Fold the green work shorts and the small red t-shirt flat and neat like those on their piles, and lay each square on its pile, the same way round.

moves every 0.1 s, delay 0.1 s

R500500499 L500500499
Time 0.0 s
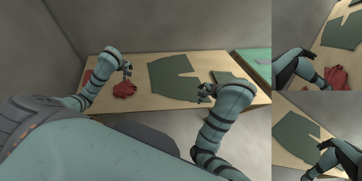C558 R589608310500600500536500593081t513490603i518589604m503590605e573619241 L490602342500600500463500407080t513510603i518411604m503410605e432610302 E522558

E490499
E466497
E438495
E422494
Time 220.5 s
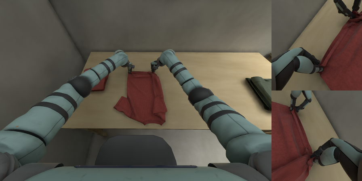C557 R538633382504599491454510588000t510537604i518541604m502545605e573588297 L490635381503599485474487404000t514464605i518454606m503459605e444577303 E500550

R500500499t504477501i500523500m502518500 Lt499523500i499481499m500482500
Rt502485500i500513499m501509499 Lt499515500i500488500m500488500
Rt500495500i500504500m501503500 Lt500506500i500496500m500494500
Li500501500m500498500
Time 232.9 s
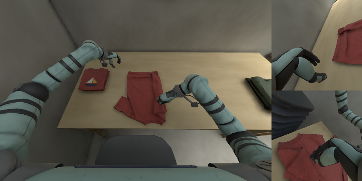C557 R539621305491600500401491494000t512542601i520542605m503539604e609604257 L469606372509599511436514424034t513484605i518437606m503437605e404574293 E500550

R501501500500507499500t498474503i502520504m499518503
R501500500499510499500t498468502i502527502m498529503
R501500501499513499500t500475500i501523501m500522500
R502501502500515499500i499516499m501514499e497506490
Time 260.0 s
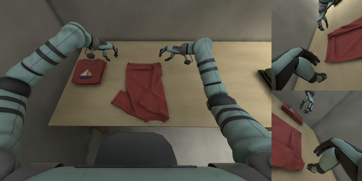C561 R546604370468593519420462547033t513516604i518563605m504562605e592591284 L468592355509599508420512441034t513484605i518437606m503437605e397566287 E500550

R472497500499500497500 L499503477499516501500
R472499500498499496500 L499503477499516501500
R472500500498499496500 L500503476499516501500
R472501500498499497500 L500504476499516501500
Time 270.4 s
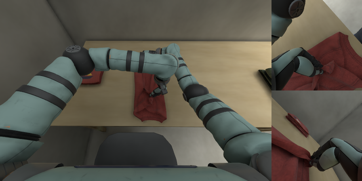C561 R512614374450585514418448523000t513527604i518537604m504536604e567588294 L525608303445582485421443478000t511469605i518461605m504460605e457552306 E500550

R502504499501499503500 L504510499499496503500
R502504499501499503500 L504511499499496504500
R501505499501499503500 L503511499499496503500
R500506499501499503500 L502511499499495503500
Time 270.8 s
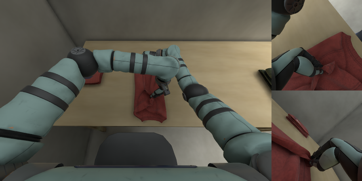C561 R513616375447584514419445521000t513527604i518537604m504536604e566587295 L526611303443580481424440476000t511469605i518461605m504460605e460554305 E500550

R500506499501499503500 L502510499499495503500
L501505500500497502500
L500502499
hold
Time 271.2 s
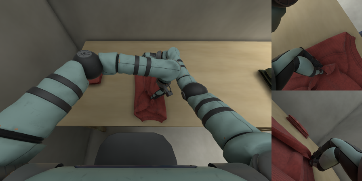C561 R513618375443581515421441519000t513527604i518537604m504536604e565586295 L527615303441577476428436472000t511469605i518461605m504460605e463555304 E500550

L500500499
Rt504533484 Li496523486
Rt503526490i498488493m500497497 Lt505471486i497514492m500506496
R500500499t501509498i500507501m500511501 Lt503491496i499498499m500494499
Rt500497500i500516501m500517501 Lt502506499i500485501m500488500
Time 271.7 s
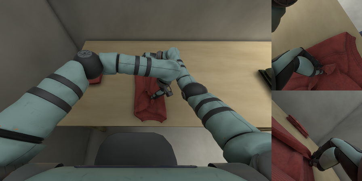C561 R513618375443581515421442519000t513528604i518538604m503536604e565586295 L527615303441577476428436472000t511469605i518461605m504459605e464555304 E500550

Rt500493501i500516501m500517501 Lt502509499i500482501m500486500
Rt500491501i500514500m501513501 Lt502511500i499485500m500488500
Rt500495500i500506500m501506500 Lt500506500i499494499m500494500
Rt500499500i500501500 Lt500502501i499500500m500499501
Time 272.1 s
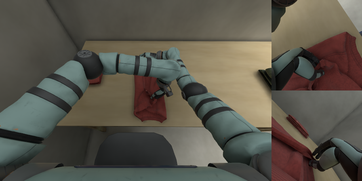C561 R513618375443581515421442519017t513524604i518555605m503554605e565586295 L527615303441577476428436472018t513476604i518444605m504445605e464555304 E500550

Lt500499500i500502500
Lt500499500m500501500
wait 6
R502500499499500497500 L501500499501501497500
R504499499498500494500 L502500499502501494500
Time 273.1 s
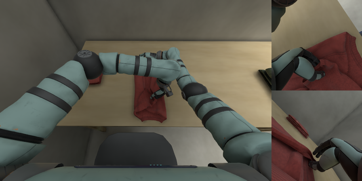C561 R513618375444582514421442520020t513524604i518556605m504556605e565586295 L527615303441578477428437472020t513477604i517444605m504444605e464555304 E500550

R506499499498500492500 L504500498503501491500
R508499499498500489500 L506500497504501488500
R510498499497500487500 L507500497505502487500
R511498499496500486500 L508500497506502486500e484517499
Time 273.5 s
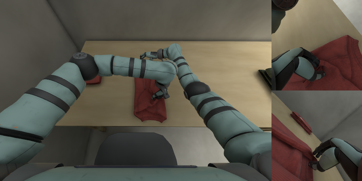C561 R517618375457589512413455522020t513524604i518556605m504556605e567585296 L530616303453587482419450470020t513477604i517444605m504444605e459558305 E500550

R512498499496500486500 L510500497506502485500
R512497499497501486500 L511500497505502485500
R510496499497502489500 L511501497505502485500
R509493499498503492500 L510500497505502485500
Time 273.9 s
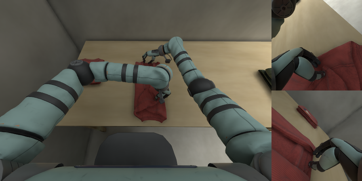C561 R523617375476597507406475525020t513523604i518556605m504556605e570582298 L535616302474596491409472470020t513477604i517444605m504444605e453565304 E500550

R508489499499503495500 L508496497504501487500
R508485499499504497500 L507491497503500491500
R508484498499505499500 L505486497502500493500
R510486498500506500500 L502482498502500494500
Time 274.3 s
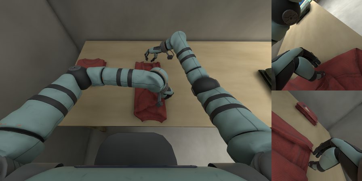C561 R527612375484598506406483531020t513523604i518556605m504556605e573580298 L540613301491600497405490470020t513477604i517444605m504444605e448571303 E500550

R509487498501506501500 L499482499501499496500
R509487497501505502500 L496484499501498497500
R509488497500505502500 L493485499501498497500
R509489497500505501500 L492486499501499497500
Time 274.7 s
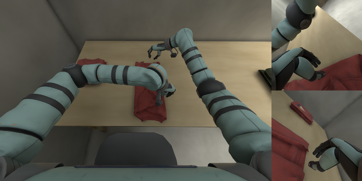C561 R531606374482598508410481538020t513523604i518556605m504556605e579582296 L539605301497600499405497468020t513477604i517444605m504444605e446568304 E500550

R506491497501504501500 L492489499501499498500
R505494498 L494492499
R502497499500501500500 L496496499500500499500
R500499499
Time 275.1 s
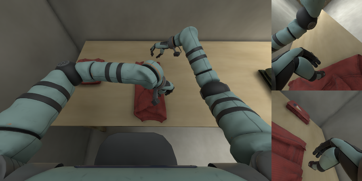C561 R534603374482598510412479543020t513523604i518556605m504556605e583582294 L536601301500600500406500467020t513477604i517444605m504444605e442566304 E500550

hold
L500500499
Rt500496500i500503500m500503500 L499500500500499500500t500504500i500497500m500496500
R502500499500502500500t500491500i500509500m500508500 L493497504500498500500t500509500i500491500m500491500
R504500499499504500500t500486500i500513500m500513500 L486494508500496500500t500513500i500487500m500487500
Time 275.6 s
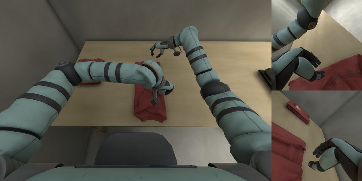C561 R534602374482598509412480543021t513523604i518556605m504557605e583582294 L536601302501600500406501466022t513478604i517444605m504443605e441566304 E500550

R506500498499505499500 L479492514500493500500
R507500498499506498500 L474491520500491501500
R507500498499508498500 L472491524500491501500
R508500499499509497500 L473492526500490500500
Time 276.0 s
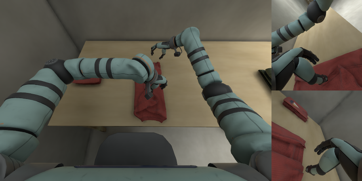C561 R537602373484598509415482550046t512510604i518569605m504569605e585583293 L527597308500600500410500457046t513490604i517431605m504431605e433563304 E500550

R508501499498509497500 L476495528500489500500
R506502498498508498500 L479497530500489500500
R504501498499508498500 L482500532500489500500
R504501499499509498500 L485501535501489500500
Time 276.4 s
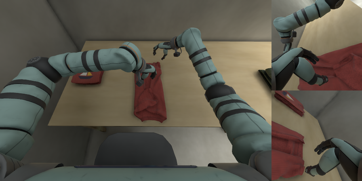C561 R540603373489599509422486562048t513509604i518569605m504570605e588584291 L517595321501600499418500443047t513491604i517431605m504430605e424560303 E500550

R502502499498509498500 L486502537501489501500
R501502499498508498500 L486504539500488501500
R500503500498508498500 L488505540500488500500
R500504500498509498500 L490506540501489500500
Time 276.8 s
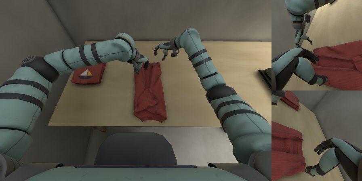C561 R542604373493600507431490572048t513509604i518569605m504570605e589584291 L510596338500600499429499430047t513491604i517431605m504430605e422560303 E500550

R499505499498509498500 L491507539501489500500
R499506498498508498500 L493508538501489500500
R499507499498508498500 L496510536501489500500
R498508500498508499500 L499512533501490500500
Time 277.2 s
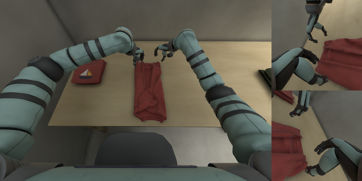C561 R542606373497600505441495581048t513509604i518569605m504570605e589585291 L506599356500600499442499418047t513491604i517431605m504430605e426560304 E500550

R498508499498508499500 L501517529501493500500
R498507499498508498500 L503521524501495500500
R498506499498506499500 L504521517502497500500
R498504499499504499500 L504517511502498500500
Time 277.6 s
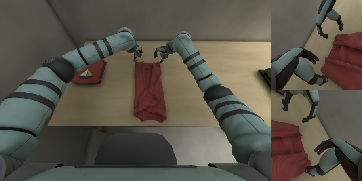C561 R541610373500600501452499588048t513509604i518569605m504570605e587585291 L506606370501600499452499412047t513491604i517431605m504430605e435563305 E500550

R499502499 L502509505
hold
hold
L500500499500500500500
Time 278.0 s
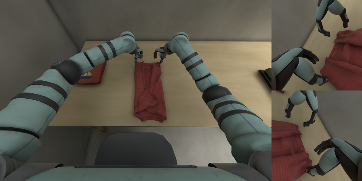C561 R541611373501600500455500589048t513509604i518569605m504570605e586586291 L507611373501600500454500411047t513491604i517431605m504430605e439565304 E500550

hold
R500501499 L501501499
R499503500499500500500 L502503500499500500500
R499506500498500500500 L503506501498500500500
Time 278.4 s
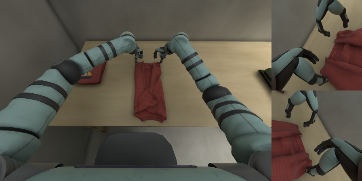C561 R541611373501600500455500589048t513509604i518569605m504570605e586586291 L507611373501600500454500411047t513491604i517431605m504430605e439565304 E500550

R498509500498500500500 L503508501498500500500
R498511500497500500500 L502510501498500500500
R499511500497500500500 L502511500498500500500
R499511500 L501512500498500500500
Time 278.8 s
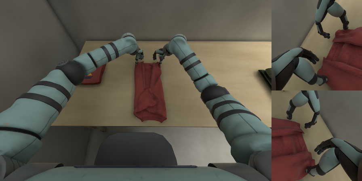C561 R540615373501600496455503589048t513509604i518569605m504570605e584586291 L508615374501600496454497411047t513491604i517431605m504430605e443566304 E500550

R499511500 L500511499
R500509499 L499509499
R500507499 L499508499
R500505499 L500505499
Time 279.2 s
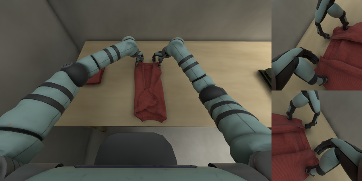C561 R540620374500600495455505589048t513509604i518569605m504570605e583587291 L508619374501600494454495411047t513491604i517431605m504430605e445568304 E500550

L500502499
hold
hold
Rt500506500i500495500m500495500 Lt500494500i500505500m500505500
hold
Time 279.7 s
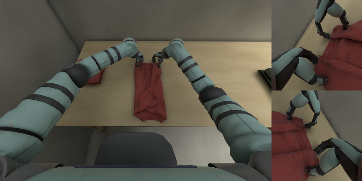C561 R540621374500600495455504589048t513509604i518569605m504570605e583588291 L508620374501600495454495411047t513491604i517431605m504431605e446568304 E500550

Ri500495500 Li500505500
Rt500504500i500495500m500496500 Lt500495500i500505500m500504500
Rt500504500i500495500m500496500 Lm500504500
Rt500504500i500495500m500496500 Lt500496500i500504500m500504500
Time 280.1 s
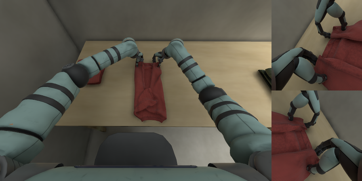C561 R540621374500600495455504589037t513514604i518564605m504564605e583588291 L508621374501600494454495411037t513486604i517437605m504436605e446568304 E500550

Rt500504500i500495500m500496500 Lt500496500i500504500m500504500
Rt500504500i500495500m500496500 Lt500495500i500504500m500504500
Rt500504500i500495500m499496500 Li500504500m500504500
Rt500504500i500495500m499496500 Lt500495500i500504500m500504500
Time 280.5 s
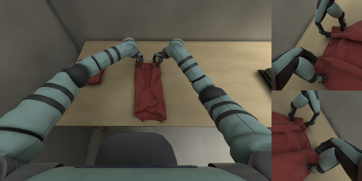C561 R540621374501600495455505589029t513517605i518558605m504559605e583588291 L508620374500600494454495411030t513484605i517442605m504441605e446568304 E500550

Rt500505500i500495500m500496501 Lt500494500i500504500m500504500
Rt500505500i500495500m500496501 Li500504500m500504500
Rt500506500i500495500m500495500 Lt500493499i500505500m500504500
Rt500506500i500494500m500494500 Lt500493499i500505500m500504500
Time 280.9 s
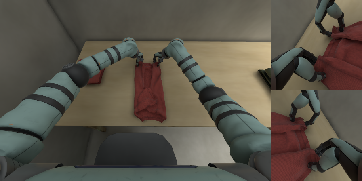C561 R540621374501600495455505589020t513521605i518552606m503554606e583588291 L508620374500600494454495411022t513481605i517446605m504446605e446568304 E500550

Rt500506500i500494500m500494500 Li500505500m500504500
Rt500506500i500494500m500495500 Lt500495500i500506500m500504500
Rt500507499i500493499m500494499 Lt500495500i500506500m500504500
Rt500508500i500493499m500494500 Lt500495500i500507500m500504500
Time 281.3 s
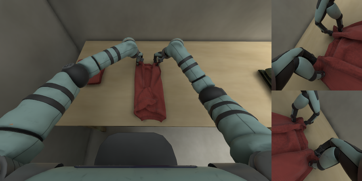C561 R540620374501600495455505589009t513525605i518547606m503548606e583587291 L508620374500600494454495411014t513477605i517451606m504450605e446568304 E500550

Rt500508499i500493498m500494499 Lt500493500i500507499m500505500
Rt500503499m500494500 Lt500493500i500508498m500505500
Rt500506498i499498499m500497499 Lt500492499i500507498m500505500
Rt501519494i498490496m501495497 Lt500497499m500505500
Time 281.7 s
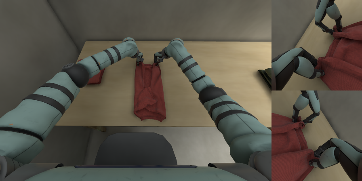C561 R540620374501600495455505589003t513527606i519542605m503542606e583587291 L508620374501600494454495411005t513474606i518457606m504456605e446568304 E500550

Rt503532486i497482491m501492494 Lm500505500
Rt505539479i497476487m501489493 Lt501490497i499505498m500502499
Ri497476486 Lt502476491i498513494m500505496
Lt504464483i497520488m501509493
Lt505462479i497523486m501511493
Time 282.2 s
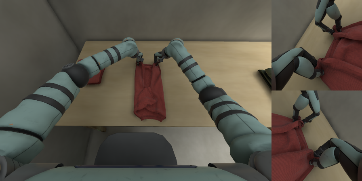C561 R540620374500600495455505589001t513529605i518542606m504542605e583587291 L508620374501600494454495411001t513473605i518459605m503459605e446568304 E500550

Lm502510494
Rt505538479i497476486
Lt505463480
Li497524486
Lm502511494
hold
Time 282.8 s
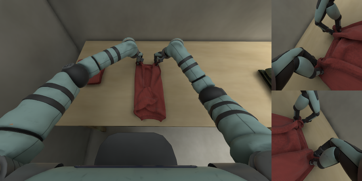C561 R540620374500600495455505589001t513529605i518542606m504542605e583587291 L508620374501600494454495411000t512471605i518458605m502459605e446568304 E500550

hold
Lm500511493
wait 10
R500497499501500500500 L500496498501500500500
R500491498502500500500 L500491497502500500500
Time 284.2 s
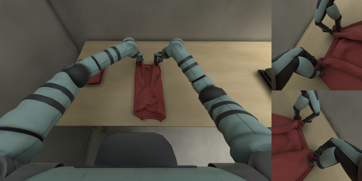C561 R540620374500600495455505589001t513529605i518542606m504542605e583587291 L508620374501600494454495411000t513471605i518459605m504459605e446568304 E500550

R500484496503500500500 L499485497504500500500t505464480
R500479494504500500500 L499479495505500500500
R500477493505500500500 L499477492504500500500
R500477492505500500500 L498477491504500500500
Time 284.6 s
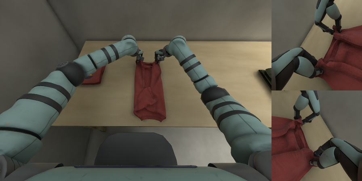C561 R540614372501600499455501589001t513529605i518542606m504542605e586587290 L508614373501600500454500411000t512469604i518459605m504459604e441567304 E500550

R500477491505500500500 L498477491505500500500
R499477489504500500500 L498477489504500500500
R499477487504500500500 L499477487504500500500
R500478486504500500500 L499478486504500500500
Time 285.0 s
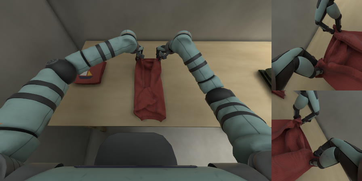C561 R540604369501600507455494589001t513529605i518542606m504542605e590586289 L507604369501600507454506411000t512469604i518459605m504459604e435563304 E500550

R499479485504500500500 L498479486504500500500
R499480485504500500500 L498480485504500500500
R499481483504499500500 L499481483504500500500
R499482482504499500500 L499482482504500500500
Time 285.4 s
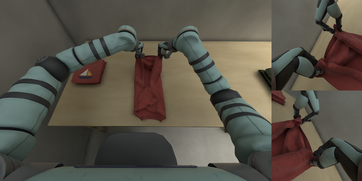C561 R540594363501599514455488589001t513529605i518542606m504542605e594585287 L507594363501599513454512412000t512469604i518459605m504459604e429560304 E500550

R499485482503500500500 L499484482503500500500
R499487482503500500500e504502496 L499486483503500500500e492491500
R499489485 L499490485
R499492489502500500500 L499493489501500500500
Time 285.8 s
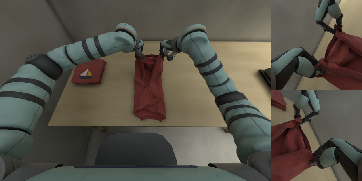C561 R539587355501598520455483588001t513529605i518542606m504542605e598585285 L507586356501598519454518413000t512469604i518459605m504459604e425557304 E500550

R499496494 L500496494501500500500
hold
hold
hold
hold
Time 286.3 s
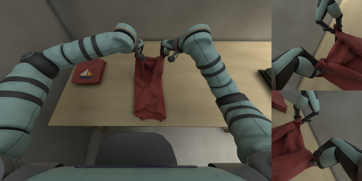C561 R539584353501598521455481587001t513529605i518542606m504542605e599585285 L507584353501598521454519413000t512469604i518459605m504459604e424556304 E500550

hold
B496500500
B486500500
R500499497 B473500500
B461501500
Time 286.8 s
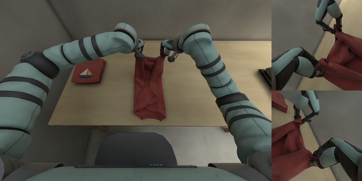C561 R539585352501598521455482587001t513529605i518542606m504542605e599585283 L507585353501598520454518413000t512469604i518459605m504459604e424556302 E500550

L499497494 B451501501
B444501501
B441501500
B441501500
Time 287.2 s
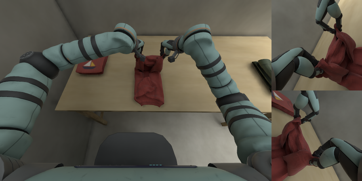C561 R539584352501598521455481587001t513529605i518542606m504542605e599585284 L506584353501598521454519413000t512469604i518459605m504459604e424556304 E500550

B444501501
B451501501
B460501500
B472500500
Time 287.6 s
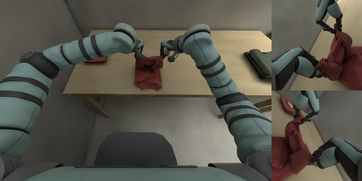C561 R539584353501598522455481587001t513529605i518542606m504542605e599585286 L506584354501598521454519413000t512469604i518459605m504459604e424556305 E500550

B485500500
hold
hold
hold
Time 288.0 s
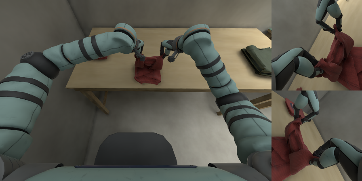C561 R539584353501598521455481587001t513529605i518542606m504542605e598585286 L506584354501598521454519413000t512469604i518459605m504459604e424556305 E500550

hold
hold
hold
hold
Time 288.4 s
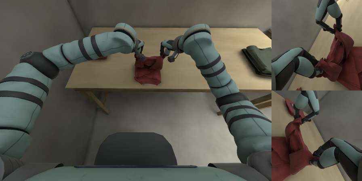C561 R539584353501598521455481587001t513529605i518542606m504542605e599585285 L506584353501598521454519413000t512469604i518459605m504459604e424556304 E500550

hold
hold
hold
hold
R500496502 L500496502
